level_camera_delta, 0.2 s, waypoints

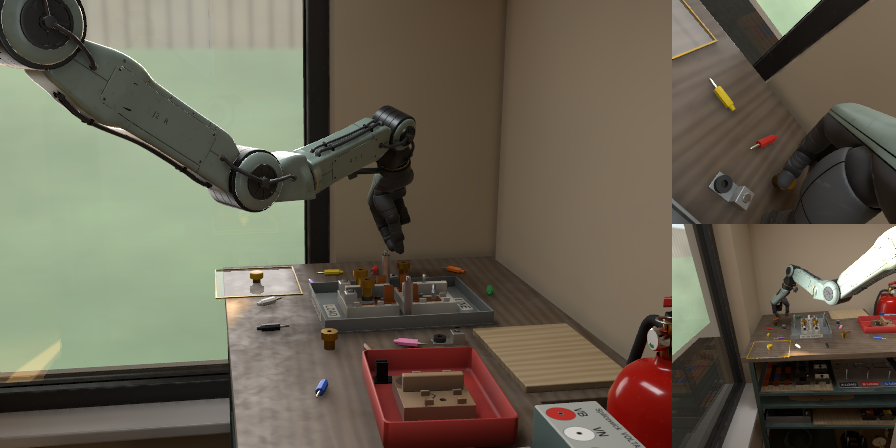R 120 414 1616, 26 96 -10, -21 16 96, 14, tips 20 33 149, 21 79 150, 8 52 90, -13 49 79. Base. Camera 500, 0 22 97, 100 0 0

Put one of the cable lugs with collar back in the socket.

R501528501500497500501t500500500i500499500m500500500r500500500 B500500500
